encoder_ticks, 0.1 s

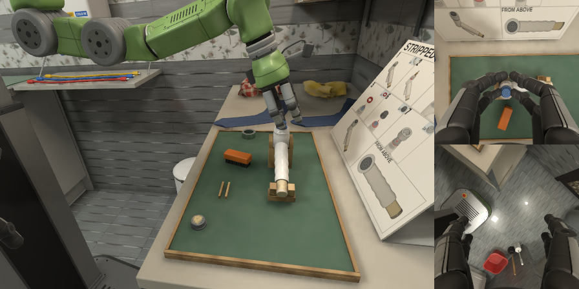R joints 6 -45 81 82 127 144 159, 404 -212 137, 11 6 -99, 76 -65 5, 126, tips 18 -74 147, 18 74 147, -18 74 147, -18 -74 147. L joints 9 -8 77 39 148 102 -121, 618 287 141, 38 7 -92, 17 -99 -1, 2, tips 18 12 144, 18 -6 143, -18 -15 146, -18 14 146. Torso joints 748. Base. Camera 686 -239 360, -38 80 -47, 92 39 -7
2115,1533,2968,2975,3497,3688,3856,126,18,-74,147,18,74,147,-18,74,147,-18,-74,147,2154,1954,2920,2487,3731,3207,667,2,18,12,144,18,-6,143,-18,-15,146,-18,14,146,748,0,0,2048

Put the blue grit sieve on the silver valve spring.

2115,1533,2968,2975,3497,3688,3856,126,18,-74,147,18,74,147,-18,74,147,-18,-74,147,2154,1954,2920,2487,3731,3207,667,14,18,18,146,18,-16,146,-18,-16,146,-18,16,146,748,0,0,2048
